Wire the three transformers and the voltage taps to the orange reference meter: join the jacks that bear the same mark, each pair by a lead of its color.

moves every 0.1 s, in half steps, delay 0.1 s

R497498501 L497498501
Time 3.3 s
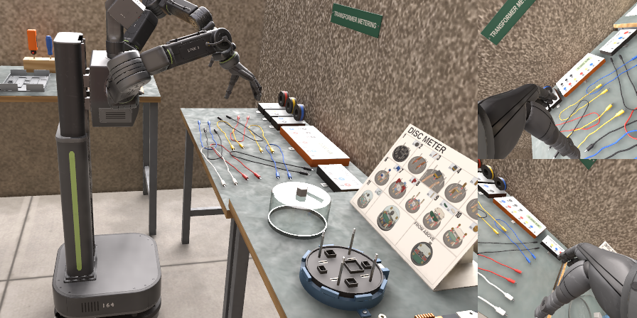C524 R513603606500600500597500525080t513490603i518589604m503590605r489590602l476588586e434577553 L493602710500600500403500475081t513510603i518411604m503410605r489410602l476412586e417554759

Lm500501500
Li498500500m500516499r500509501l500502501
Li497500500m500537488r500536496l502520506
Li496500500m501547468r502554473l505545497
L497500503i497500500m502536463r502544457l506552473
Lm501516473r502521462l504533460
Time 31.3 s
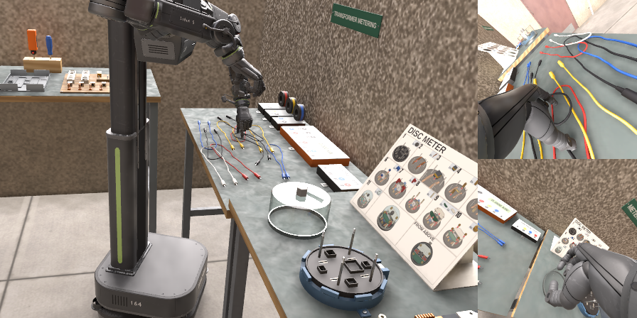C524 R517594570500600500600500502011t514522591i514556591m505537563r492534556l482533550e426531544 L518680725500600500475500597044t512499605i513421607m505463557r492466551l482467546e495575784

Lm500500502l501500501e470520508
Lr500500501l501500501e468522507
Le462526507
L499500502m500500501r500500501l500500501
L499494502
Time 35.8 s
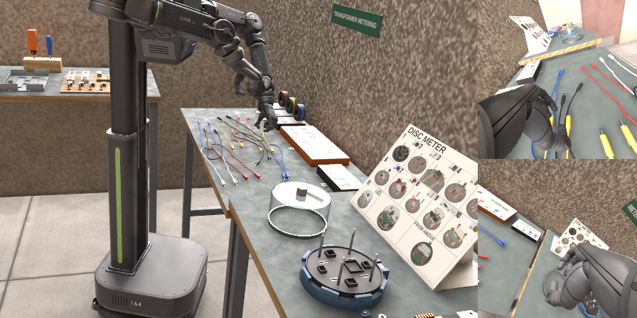C524 R517594570500600500600500502011t514522591i514556591m505537563r492534556l482533550e425531544 L539663689469592476437499578015t514482591i514444591m505464562r492467556l482468550e517570766

L517510473493454506500t500499499i500502499m500499500e526498463
L516510474494454504500t501495498i501506498m500500498r500499498l500499499
L513510475494454504500t500499500i500501500m500500499r500499500l500499500
L513510475492454503500t500496499i500503499m500500499r500500499l500499499e505524480
L513510475492454503500t500501501i499496501m500500501r500500501l500500501e498534486
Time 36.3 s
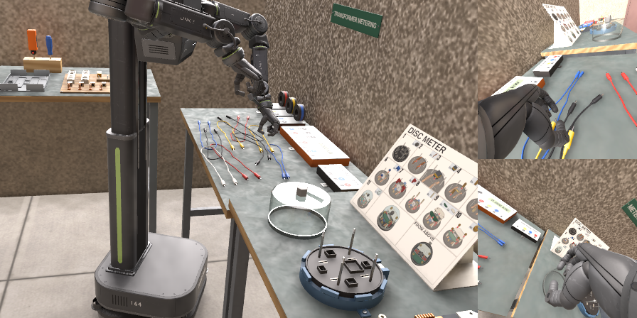C524 R517594570500600500600500502011t514522591i514556591m505537563r492534556l482533550e425531544 L543665682476589462415499552009t514477590i515447591m505464561r492466555l482467550e523569758

L512510473492456503500e491542491
L512512475492456503500e489546491
L512516475490456502500e485552489
L510524478491460500500e481558489
L507536484494470499500e475564488
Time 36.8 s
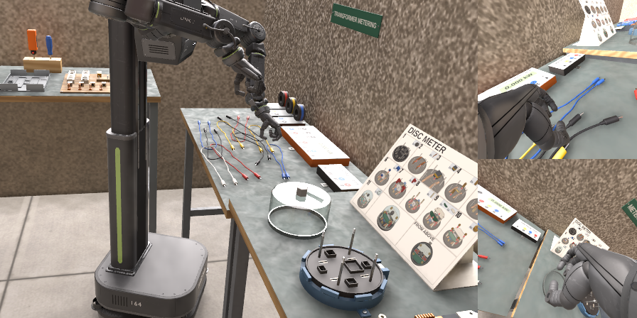C524 R517594570500600500600500502011t514522591i514556591m505537563r492534556l482533550e425531544 L547668675489586450402499521011t514477590i514444591m505464562r492466556l482467550e521578756

L502534490496482500500e477554492
L502522496e485532495
Le494514499
hold
hold
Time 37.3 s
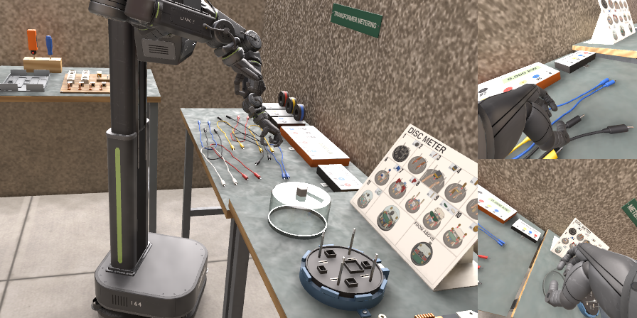C524 R517594570500600500600500502011t514522591i514556591m505537563r492534556l482533550e425531544 L548673673494585447401499510011t514477590i514444591m505464562r492466556l482467550e518587754

hold
hold
L497508492501494498500e493516492
L495518482500486500500e486534483
L492530470500478500500e484548468
L491538467500476500500
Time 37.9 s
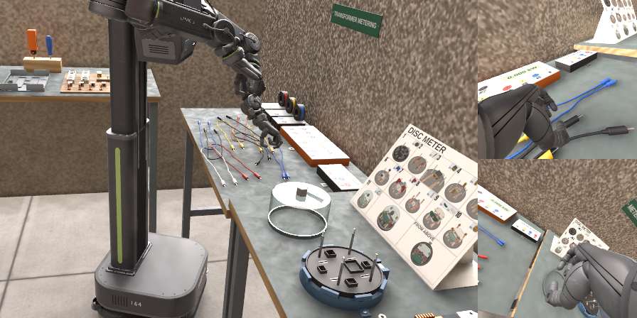C524 R517594570500600500600500502011t514522591i514556591m505537563r492534556l482533550e425531544 L548675672497585447400500506011t514477590i514444591m505464562r492466556l482467550e517589753

L493540473501480498500
L495538482500486500500
L497526492
hold
hold
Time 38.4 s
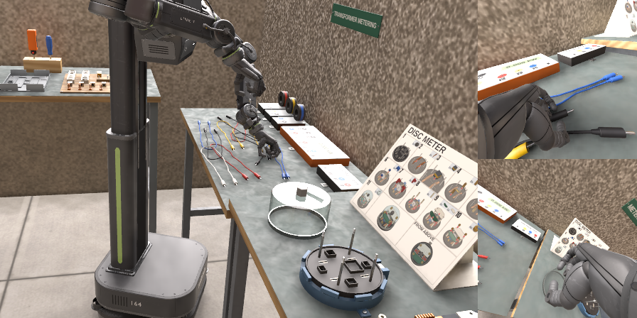C524 R517594570500600500600500502011t514522591i514556591m505537563r492534556l482533550e425531544 L547683667502585447400499494011t514477590i514444591m505464562r492466556l482467550e514598746

hold
L499500502
hold
hold
hold
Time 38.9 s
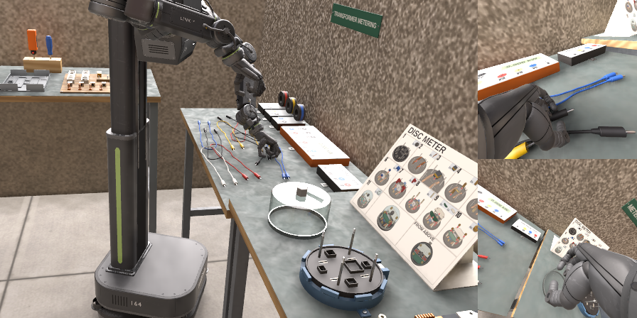C524 R517594570500600500600500502011t514522591i514556591m505537563r492534556l482533550e425531544 L547683667502585447400499494011t514477590i514444591m505464562r492466556l482467550e513599746

Lt500497500i500502500
Lt500495500i500505500
hold
Li500505500
Li501505500
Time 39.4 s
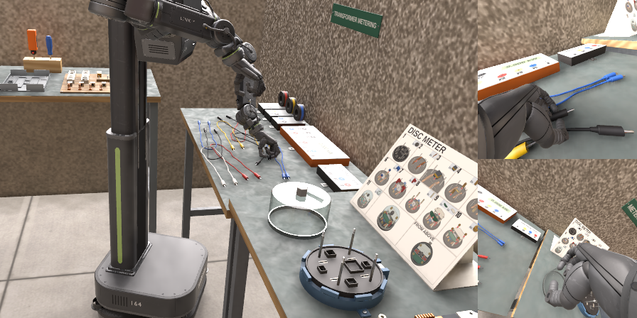C524 R517594570500600500600500502011t514522591i514556591m505537563r492534556l482533550e425531544 L547683667503585447400499494005t515474590i515448591m505464562r492466556l482467550e513599746

Lt500499500i501505500
Lt500498500i501505500
Lt500501499i500501499
Lt500496498i500505498m500500499r500500499l500500499
Lt501492497i501508496m500500497r500500497l501500498
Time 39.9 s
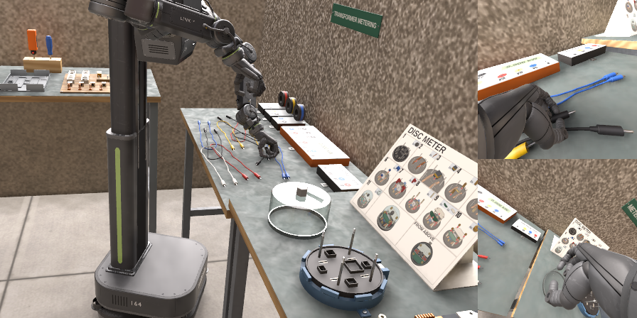C524 R517594570500600500600500502011t514522591i514556591m505537563r492534556l482533550e425531544 L547683667503585447400499494003t515473590i516452592m505464562r492466556l482467550e513599746

Lt501491497i502509496
L497492501t501491496m500500497l501500498
L497482501m500500497r500500498l501500498
L499468502t501492497r500500498
L499456502t500495498i499505497m500500497r500500498l500500498e516474514
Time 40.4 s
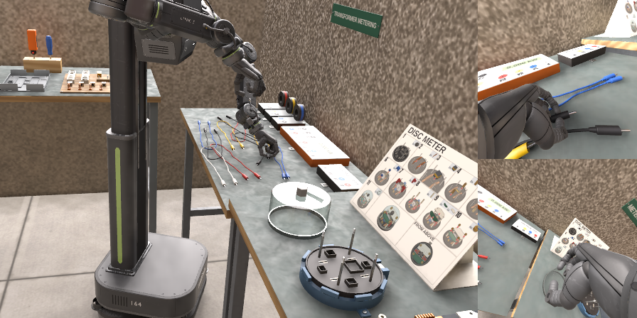C524 R517594570500600500600500502011t514522591i514556591m505537563r492534556l482533550e425531544 L547681667502585447400499494001t515472590i517453592m505463558r492466552l483467547e514598746

L499452502t500496498r500500498l500500498
L499454502i500505498m500500498r500500498
L499468502m500499499r500499498l500499499
Ll500499499
hold
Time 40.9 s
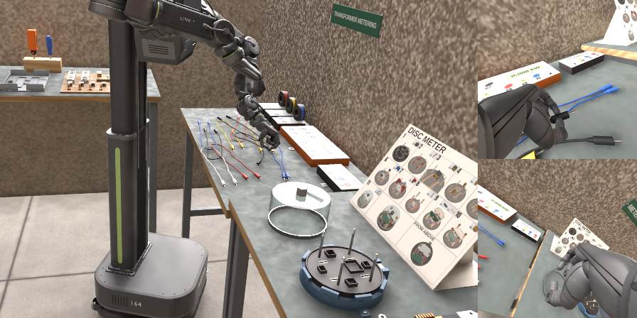C524 R517594570500600500600500502011t514522591i514556591m505537563r492534556l482533550e425531544 L547673667503585447400499494002t514473590i516453592m505463555r492466550l482466545e516593750

hold
hold
L502490521507506499500t501493497i501507496r500499499
L504482539516512499500t501490495i501509494m500500499l500499499
L510474564525520498500e520438533
L512470580531526499500t501489495i502510494r499499499
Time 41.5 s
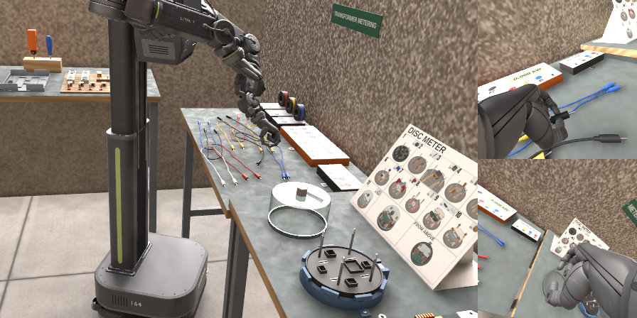C524 R517594570500600500600500502011t514522591i514556591m505537563r492534556l482533550e425531544 L548671670501588452400500498002t514472590i515453592m505462554r492464548l482465544e517590752

L514470590537530497500t501490496m500500499l500500499
L514474594537530495500t501488495i502511493
L513478596538530493500t502487494i503512492r500500499
L511480595539530491500t502485492i503514490e486454546
L511482595537530491500t501487493i502513492e475466550
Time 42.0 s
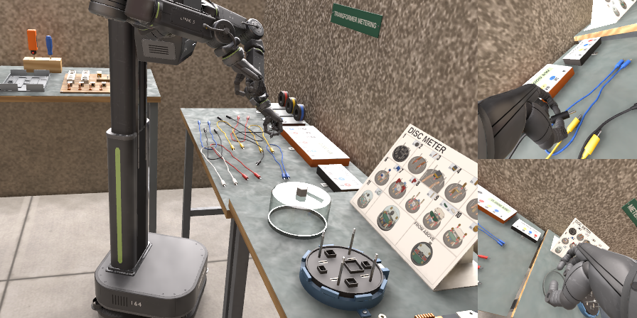C524 R517594570500600500600500502011t514522591i514556591m505537563r492534556l482533550e425531544 L551666691497597477402502520002t515472591i516453592m506463553r491464547l482465543e519575761

L512482594536530488500t501488494i503512493e465478552
L511484595535530485500t501491496i502509495e461482552
L510486595535530485500e461482548
L510488595536530483500t500489495i502510493e456486548
L510488595535530481500t501491496i501509494
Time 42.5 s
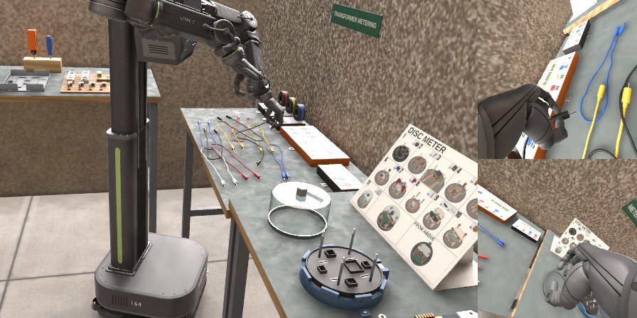C524 R517594570500600500600500502011t514522591i514556591m505537563r492534556l482533550e425531544 L554662712504600503409502542002t514472591i517453593m506463553r491464547l482465543e512570772

L509490596533530480500i500510494
L509492596532530477500t502489494i500511493
L509492596530528477500t502491496i498508495
L509492596531528475500
L506492597529528474500t501491496
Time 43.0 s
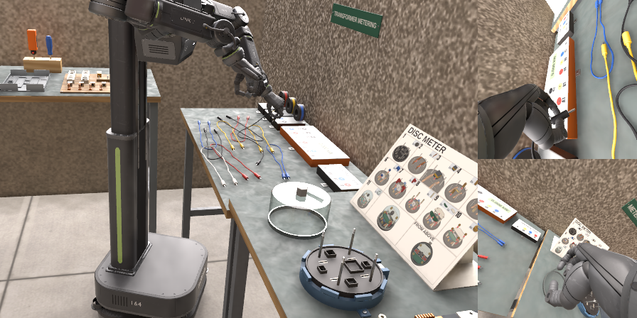C524 R517594570500600500600500502011t514522591i514556591m505537563r492534556l482533550e425531544 L557660733523594524421504562002t514472591i516454592m506463553r491464547l482465543e502566781

L506492597528530473500
L508492598526530472500
L508492598525528470500
L509494601523528469500t501489495i501510494
L509494601522528466500t501491495i500509494
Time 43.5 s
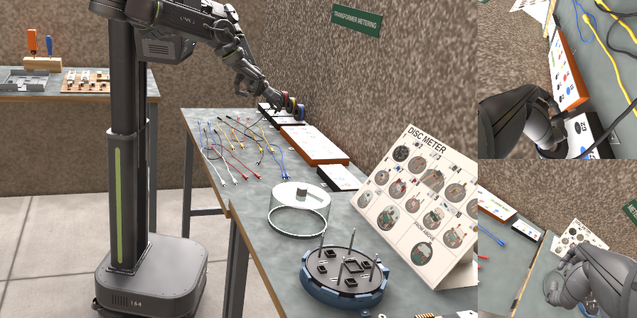C524 R517594570500600500600500502011t514522591i514556591m505537563r492534556l482533550e425531544 L560658754548581534437505578002t514472591i517454592m506463553r491464547l482465543e491565788

L508494603522530466500t501490495
L507494600520530465500t501491496
L507500600518530464500
L506510593515528467500i502509495
L503526570512524475500t501490495i502510494
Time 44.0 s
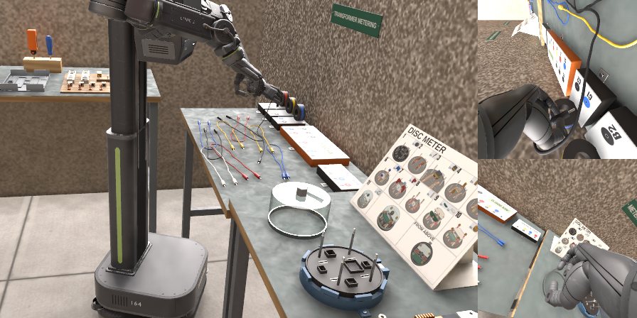C524 R517594571500600500600500502011t514522591i514556591m505537563r492534556l482533550e425531544 L563657776574560532456506590002t515472591i515454592m506463553r491464547l482465543e485566791

L501536547507516484500t501491496i501509495
L499532522504508491500t501490495i501510494
L498518510t501491496i501509495
L497506501501500498500
hold
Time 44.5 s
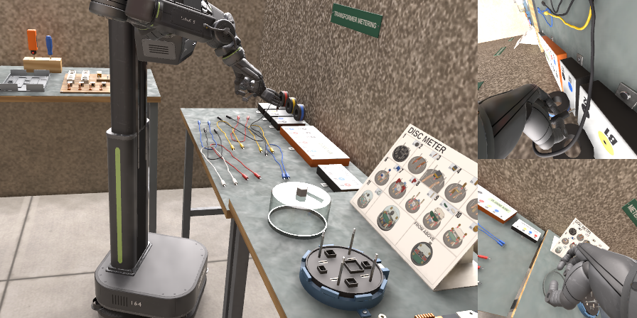C524 R517594571500600500600500502011t514522591i514556591m505537563r492534556l482533550e425531544 L564663784582551527466506594002t515472591i515454593m506463553r491464547l482465543e489573787

L498500499
hold
hold
hold
L497502501506500492500
L497504503511500485500
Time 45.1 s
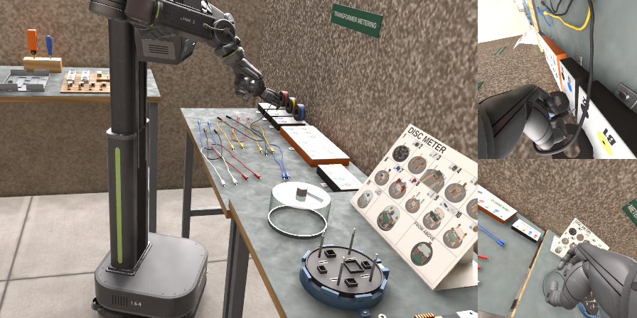C524 R517594571500600500600500502011t514522591i514556591m505537563r492534556l482533550e425531544 L564663784582551527466506594002t515472591i516454593m506463553r491464547l482465543e489574787

L496508505515500481500
L496508505517500481500
L497506503513500486500
hold
hold
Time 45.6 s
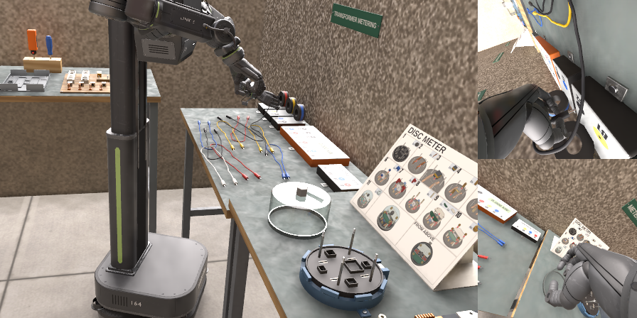C524 R517594571500600500600500502011t514522591i514556591m505537563r492534556l482533550e425531544 L564664785587538531466501594002t515472591i516454593m506463553r491464547l482465543e489578785

hold
L498502499
L497504501
L497508501
L497508501
